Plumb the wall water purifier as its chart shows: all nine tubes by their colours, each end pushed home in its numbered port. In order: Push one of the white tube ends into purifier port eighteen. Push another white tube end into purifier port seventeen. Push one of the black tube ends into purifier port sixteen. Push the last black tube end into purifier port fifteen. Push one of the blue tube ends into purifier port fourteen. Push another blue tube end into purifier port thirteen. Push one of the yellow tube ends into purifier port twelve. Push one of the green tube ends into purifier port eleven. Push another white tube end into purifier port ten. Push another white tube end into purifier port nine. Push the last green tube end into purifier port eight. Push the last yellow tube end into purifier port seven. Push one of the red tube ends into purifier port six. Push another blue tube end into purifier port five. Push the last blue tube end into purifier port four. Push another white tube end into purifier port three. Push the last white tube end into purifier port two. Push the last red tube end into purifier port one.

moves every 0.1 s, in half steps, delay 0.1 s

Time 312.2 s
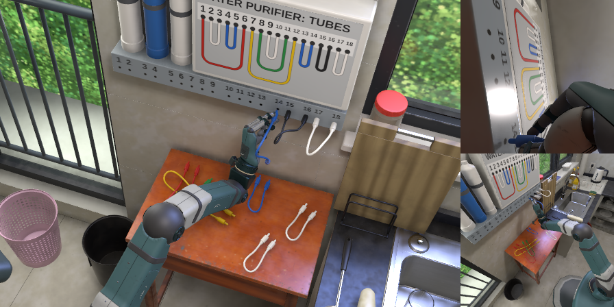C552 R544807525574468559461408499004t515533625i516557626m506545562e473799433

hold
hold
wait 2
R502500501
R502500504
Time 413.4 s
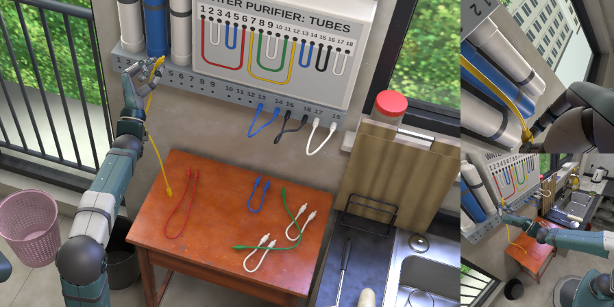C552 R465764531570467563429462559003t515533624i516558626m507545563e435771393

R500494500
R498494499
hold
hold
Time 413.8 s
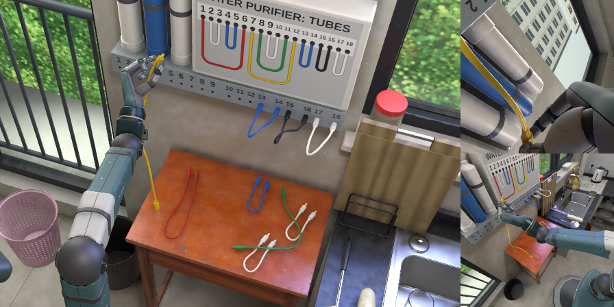C552 R464762531570467563429462559003t515533624i516558626m507545563e435771393

R500500500502500501500
hold
hold
hold
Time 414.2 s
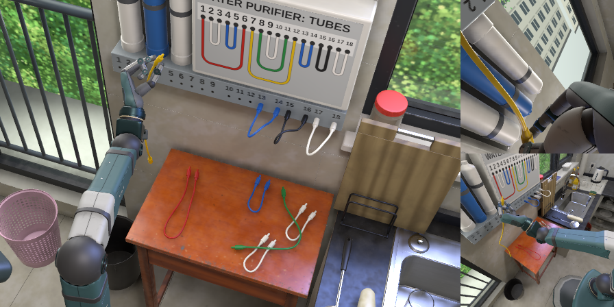C552 R464762531570467563429461559003t515533624i516558626m507545563e435771393

hold
hold
hold
hold
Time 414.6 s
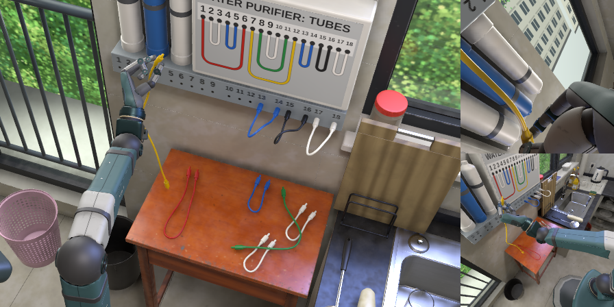C552 R464762531570467563429461559003t515533624i516558626m507545563e435771393

hold
hold
hold
hold
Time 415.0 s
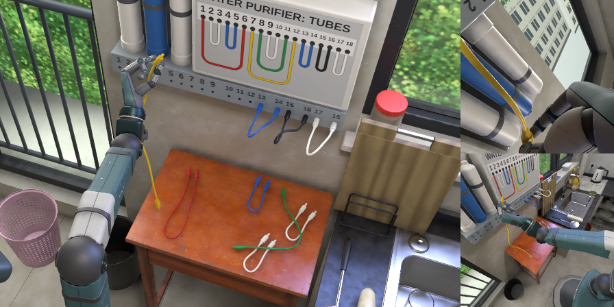C552 R464762531570467563429461559003t515533624i516558626m507545563e435771393

hold
hold
hold
hold
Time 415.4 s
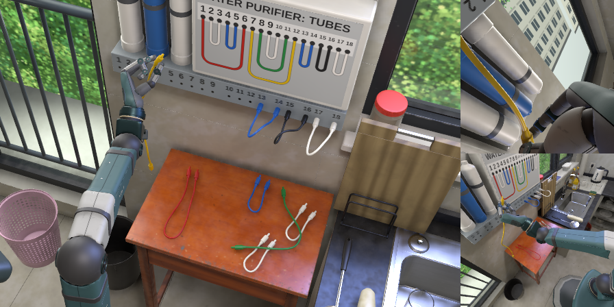C552 R464762531570467563429461559003t515533624i516558626m507545563e435771393

hold
hold
hold
hold
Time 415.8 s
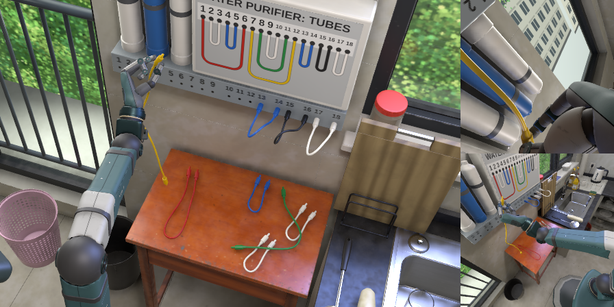C552 R464762531570467563429461559003t515533624i516558626m507545563e435771393

hold
hold
hold
hold
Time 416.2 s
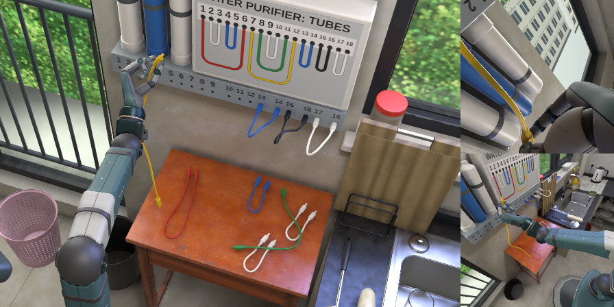C552 R464762531570467563429461559003t515533624i516558626m507545563e435771393

hold
hold
hold
hold
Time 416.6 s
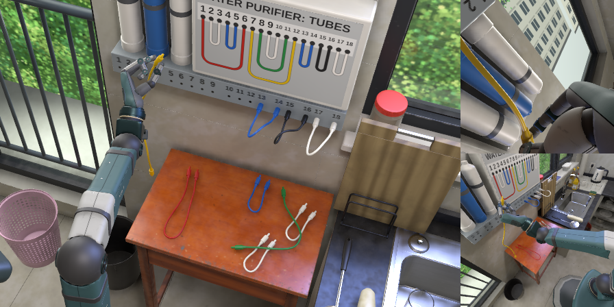C552 R464762531570467563429461559003t515533624i516558626m507545563e435771393

hold
hold
hold
hold
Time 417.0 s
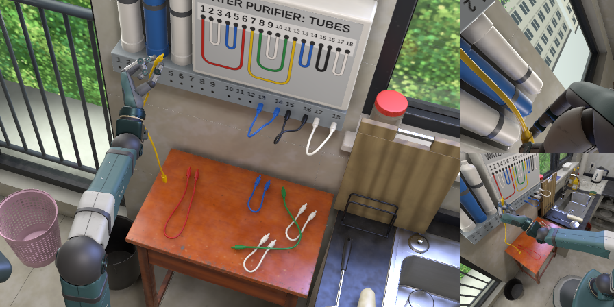C552 R464762531570467563429461559003t515533624i516558626m507545563e435771393

hold
hold
hold
hold
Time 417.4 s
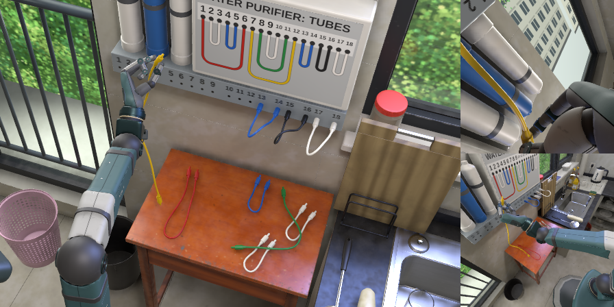C552 R464762531570467563429461559003t515533624i516558626m507545563e435771393

hold
hold
hold
hold
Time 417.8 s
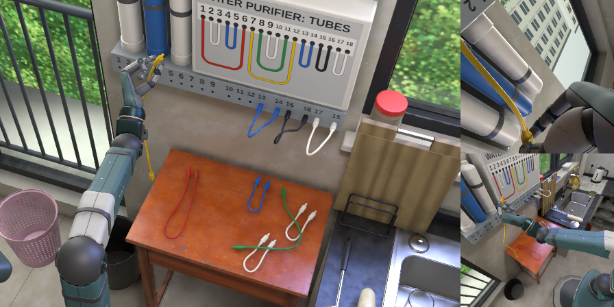C552 R464762531570467563429461559003t515533624i516558626m507545563e435771393

hold
hold
hold
hold
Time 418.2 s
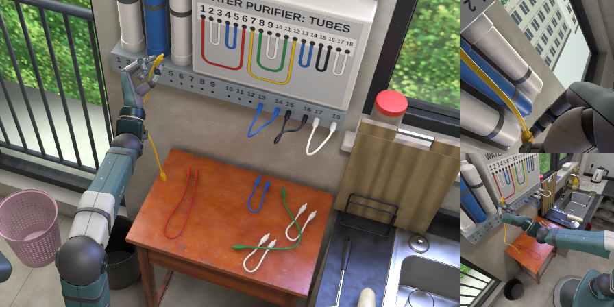C552 R464762531570467563429461559003t515533624i516558626m507545563e435771393

hold
hold
hold
hold
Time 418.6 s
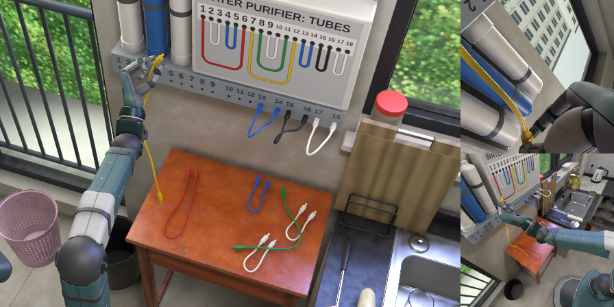C552 R464762531570467563429461559003t515533624i516558626m507545563e435771393

hold
hold
hold
hold
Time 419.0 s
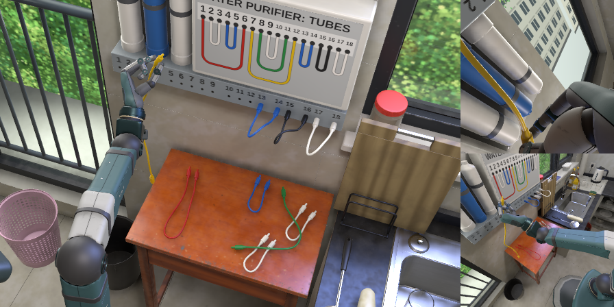C552 R464762531570467563429461559003t515533624i516558626m507545563e435771393

hold
hold
hold
hold
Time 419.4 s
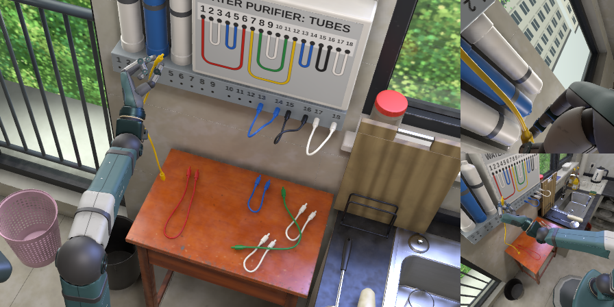C552 R464762531570467563429461559003t515533624i516558626m507545563e435771393

hold
hold
hold
hold
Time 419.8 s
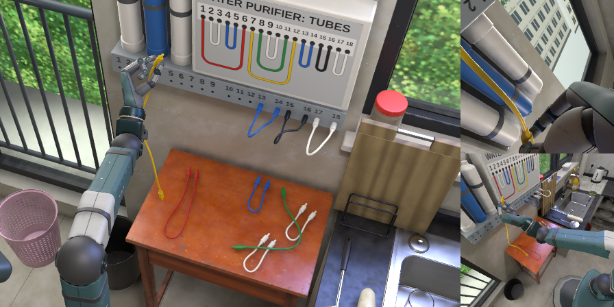C552 R464762531570467563429461559003t515533624i516558626m507545563e435771393

hold
hold
hold
hold
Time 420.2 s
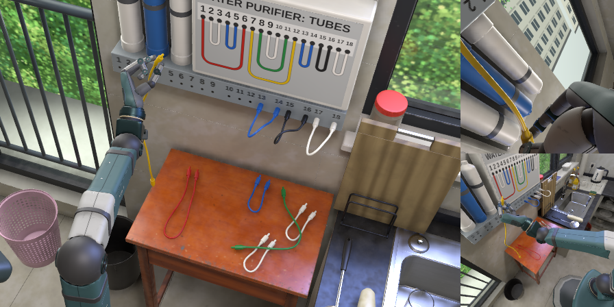C552 R464762531570467563429461559003t515533624i516558626m507545563e435771393

hold
hold
hold
hold
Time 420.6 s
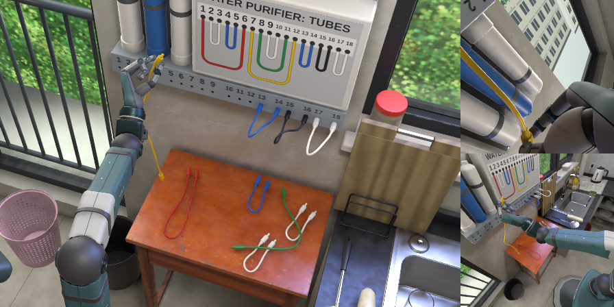C552 R464762531570467563429461559003t515533624i516558626m507545563e435771393

hold
hold
R503500500500498503500
R503500500501498506500
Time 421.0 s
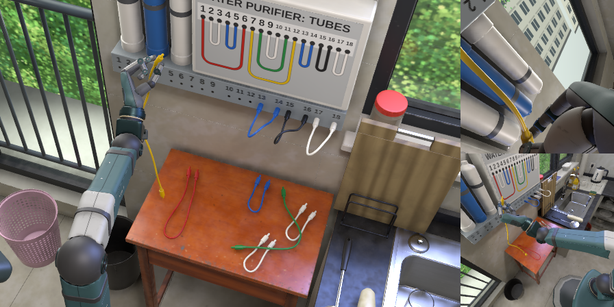C552 R464762531570467563429461559003t515533624i516558626m507545563e435771393

R504498498501498506500
R507498498
R511500496500502500500
R516500495500504500500
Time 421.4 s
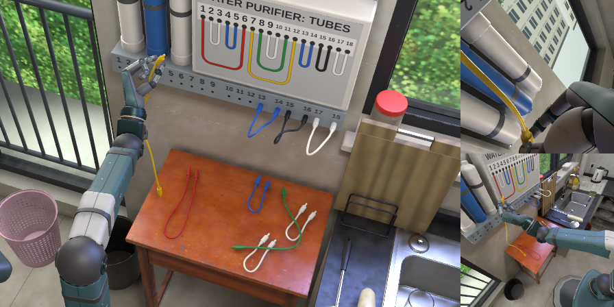C552 R466762530571469564430459558003t515533624i516558626m507545563e435771392

R522500491500504500500
R528500489500506500500
R535500487500508500500
R539500485500508500500
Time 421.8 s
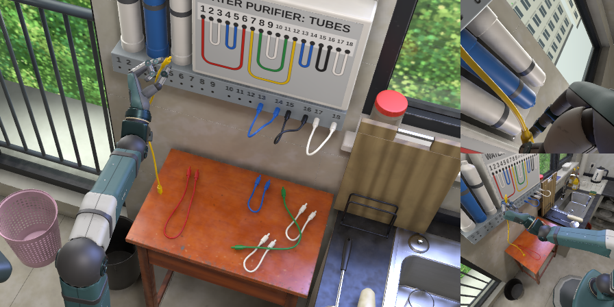C552 R470762528572469561431459560003t515533624i516558626m507545563e436771392

R545502484498510499500
R549504482498512499500
R554506478498512499500
R557508478498512499500
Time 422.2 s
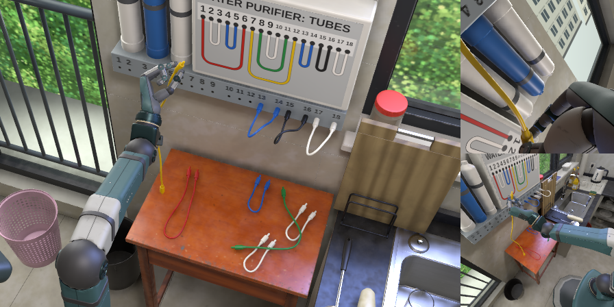C552 R479763525576468556435460565003t515533624i516558626m507545563e436771391

R560512478498514499500
R559518479497512500500
R555522477497512500500
R553524477497512500500
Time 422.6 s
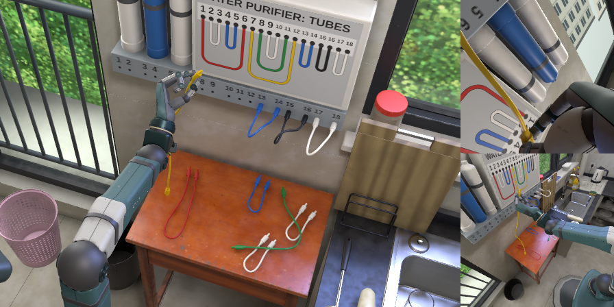C552 R490766520581469550441462571003t515533624i516558626m507545563e436771390

R549528479494512501500
R545534481494510501500
R536534482494508501500
R531538486495508504500
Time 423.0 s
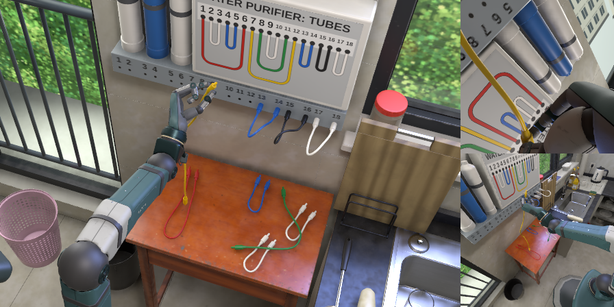C552 R499772515584470545446464576003t515533624i516558626m507545563e437771390

R524538488495506504500
R521538489495504504500
R516536489493504502500
R510534493493504502500
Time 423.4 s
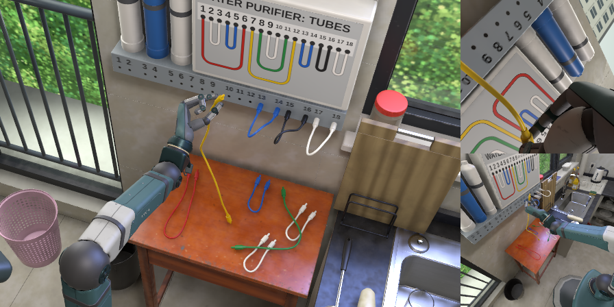C552 R504781513586474543450467580003t515533624i516558626m507545563e437771390

R508530493
R506528495496502502500
R504524495
R502518497498500503500
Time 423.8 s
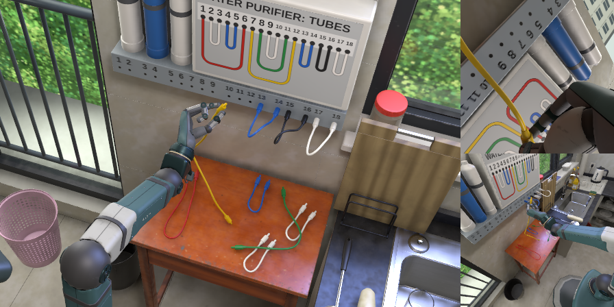C552 R505786512587476543451469581003t515533624i516558626m507545563e438771390

R501514498
R501510498497500500500
R501508498
R501504498
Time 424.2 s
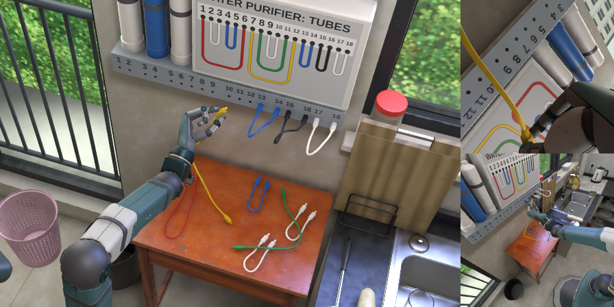C552 R505789511587478543452469582003t515533624i516558626m507545563e438771391

hold
R500502500
hold
hold
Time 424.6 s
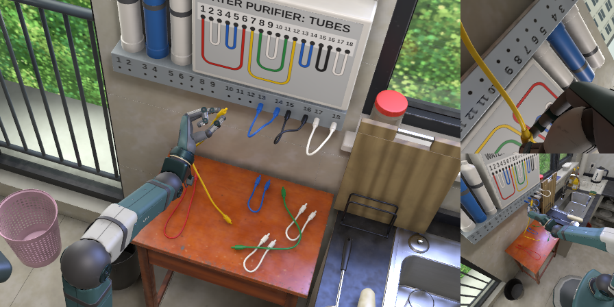C552 R505790511587478543452469582003t516533624i516558626m507545563e438771391

hold
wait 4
R502502497500500503500
R502506494501498506500
R502516487498500506500
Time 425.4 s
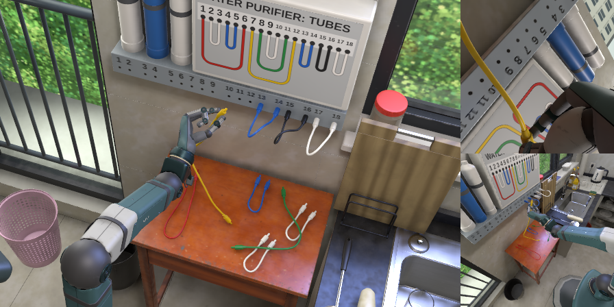C552 R505790511587478543452469582003t516533624i516558626m507545563e438771391

R501526478493502502500
R504544468489504502500
R507558458484506501500
R511574446480510500500
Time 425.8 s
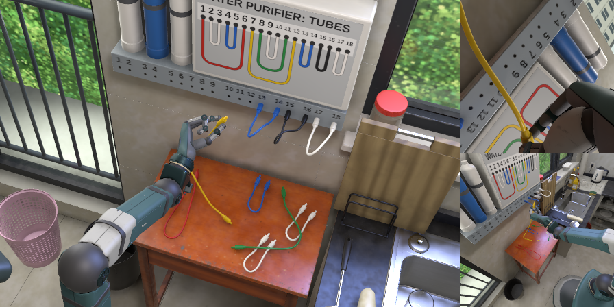C552 R505795507588482543453471584003t516533624i516558626m507545563e437771388

R514588438477510500500t501509497
R520600435472512501500t501511496i502490496
R526608437467514500500t501513496i502488496
R529612442461514498500t501514496i502486495
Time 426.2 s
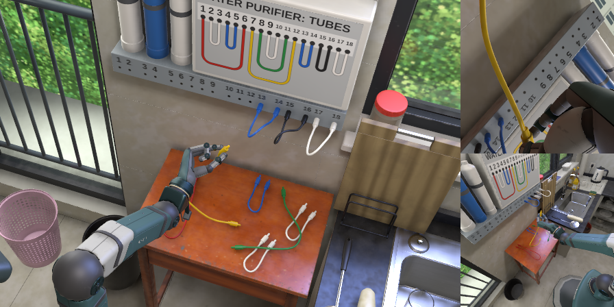C552 R507813495591489539460485590003t516534624i516558626m507545563e435771384

R533614450457512497500t501516495i502485494
R535614464452510497500t501517494i503483493
R539612479448506493500t502518494i503482493
R538606496443500492500
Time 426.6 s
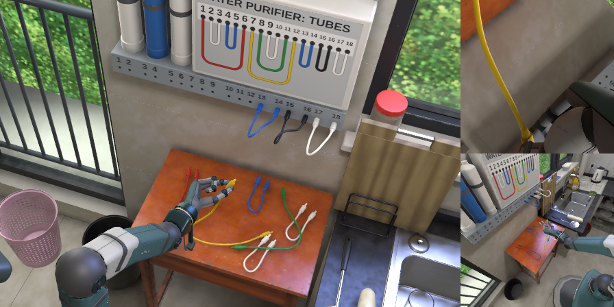C552 R513837485594498533467513594002t516534624i516558626m507545563e437771387

R536600512440494490500
R532594527437488490500
R529590542437482490500
R525584554437476490500
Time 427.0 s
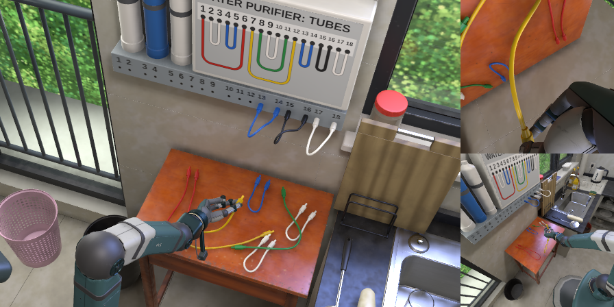C552 R520858487593506536467552579002t516535624i516558626m507545563e445773398

R517578563438470493500
R512576574441466495500
R506574582444464498500
R498574592444462501500
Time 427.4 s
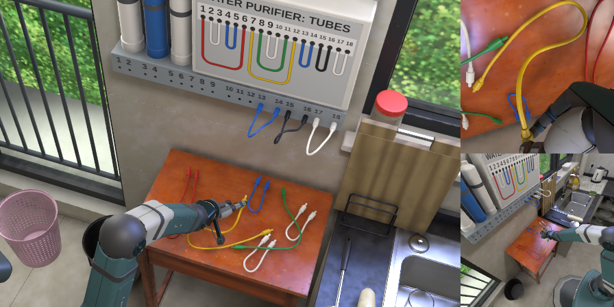C552 R525875500586519548459581541002t516535624i516558626m507545563e455779413

R493570598445460503500
R487568603448458506500
R482564607452458507500
R479556607456460509500
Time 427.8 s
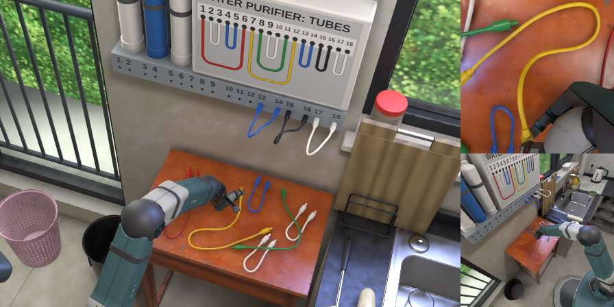C552 R524891520569542559452587495002t516535624i516558626m507545563e463792431

R478546601460464510500t501515495i503485494
R479536587468470509500t500509497i502490497
R483528572474474508500t500508497i502492497
R486518555481482505500i501492497
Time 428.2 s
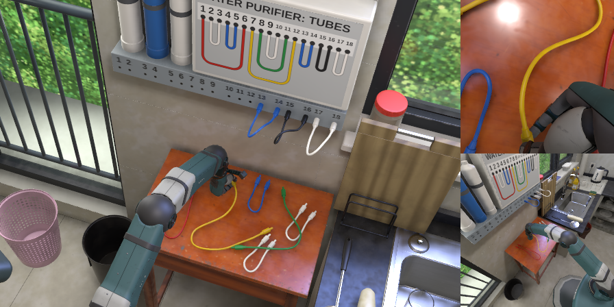C552 R520902540550563559452577458002t516534624i516558626m507545563e467815450

R491512538488488503500t500510497i501490496
R496504522494492501500t500512497i501488496
R496502512497496500500t500510498i501489497
Rt500508498i501491498
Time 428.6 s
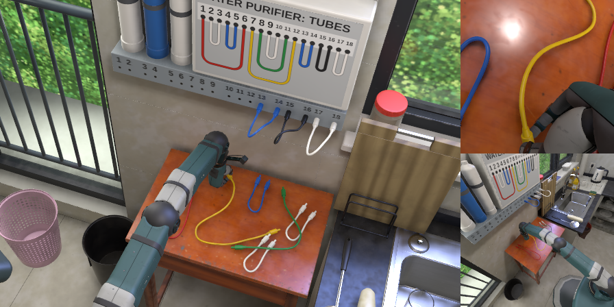C552 R517906548542571556454570445002t516534624i516558625m507545563e469834457

hold
hold
hold
hold
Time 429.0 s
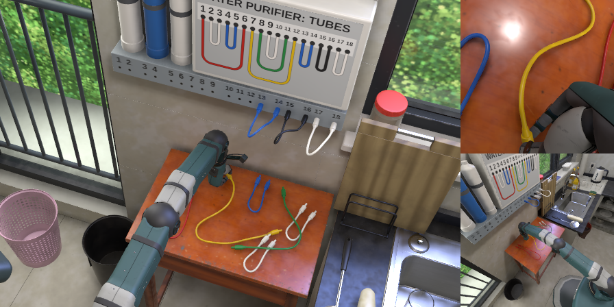C552 R517906549541572556454570445002t516534624i516559626m507545563e469836458

hold
hold
hold
hold
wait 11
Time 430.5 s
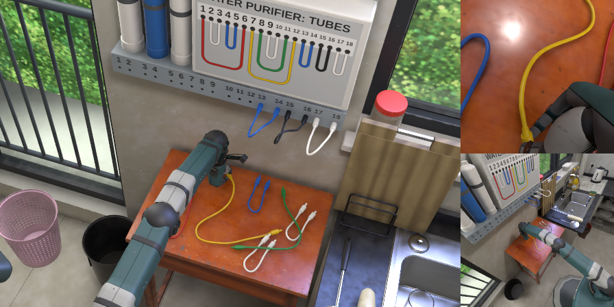C552 R517906549541572556454570445002t516534624i516559626m507545563e469836458

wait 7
R492500504500494500500
R481500508498488499500
R470502513
R466502515
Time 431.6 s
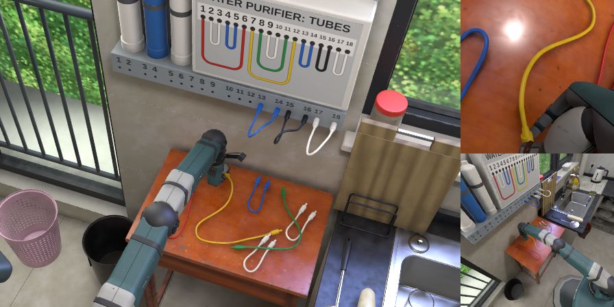C552 R514906550539572558457570442002t516534624i516559626m507545563e468836458

R470502513500500500500
R476500509
R486500505
R496500502
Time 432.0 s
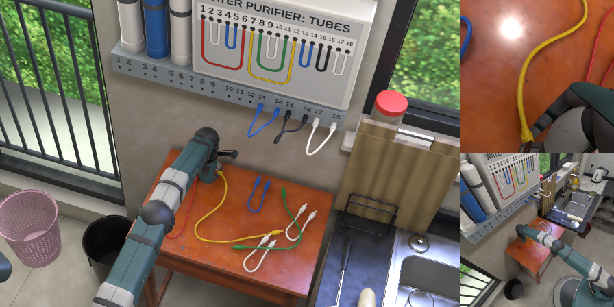C552 R509906553538572558457569442002t516534624i516559626m507545563e465836459

hold
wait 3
Rt500504499i501494498
Rt500501500i500499500
Rt500498500i500502500
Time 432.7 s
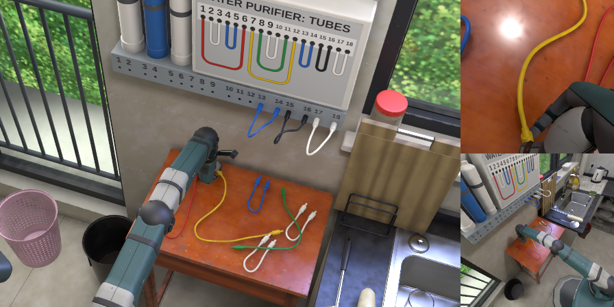C552 R508906553538572558457569442003t516534624i516559626m507545563e465837460

Rt500496500i500504500
Rt500491500i500510499m500500502
Rt500494500i500508499m500499505
Rm500497506
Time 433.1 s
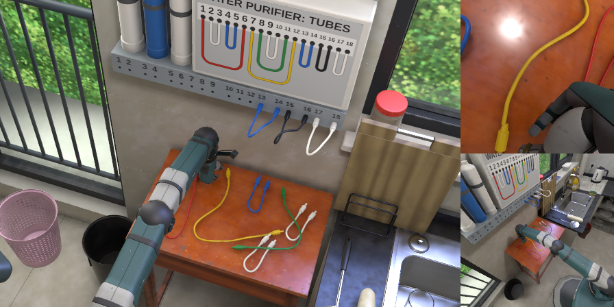C552 R508906553538572558457569442009t516530625i516563626m507545563e465837460

Ri499500500m499499507
R498496496500498500500t500499500i499500500m499500506
R494486488500494500500m500500502
R487474478500498500500t499498500i500501500m500500502
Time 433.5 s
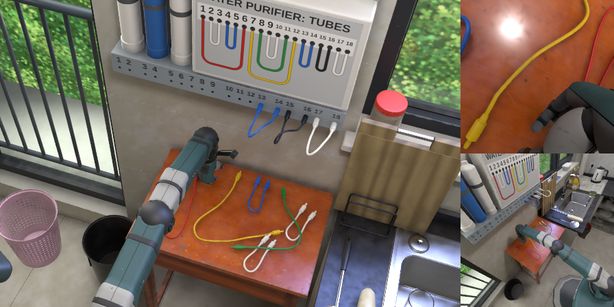C552 R508906553538572558457569442014t516526624i515568626m506543571e465836459

R480464470502510501500m500501502
R479464469506524502500t500499500m500501502
R483470472510538503500
R490480477515550504500i500499500m500500501
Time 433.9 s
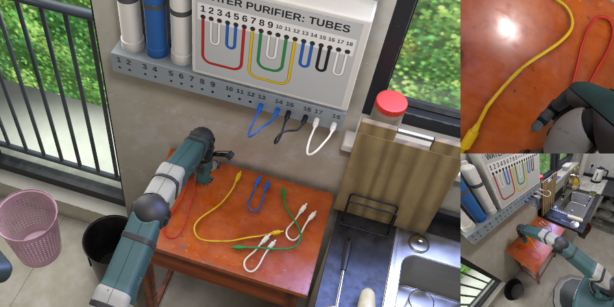C552 R505899547543570557452571449017t515525624i515569626m506543573e462818454

R492486481515558506500
R490488483518560509500
R490488483520562510500
R493486482520562510500t500501500
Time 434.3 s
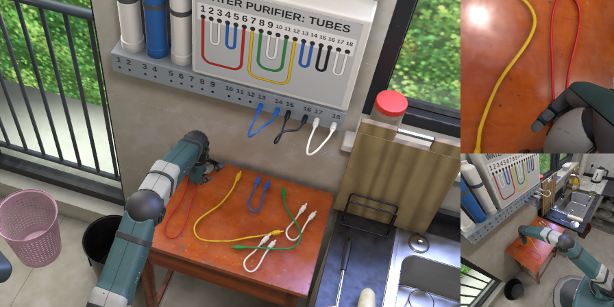C552 R504896543559567546436573476016t515525624i515569626m506543574e460811451

R495486484520560513500
R495486484520560513500i500499500
R495486484521560516500
R495486484522558517500
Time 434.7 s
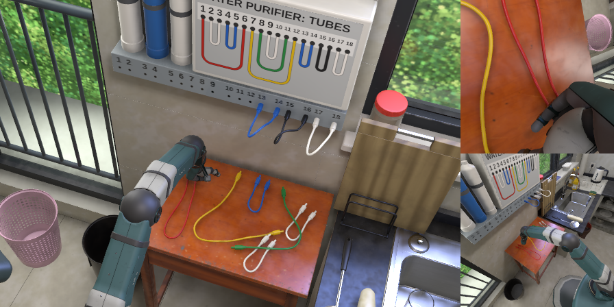C552 R503894539569567527428568517015t515526624i515569626m506543574e458805446

R496486485522558517500
R496486485521556519500
R497486488521550519500
R497488488518544516500i500499500
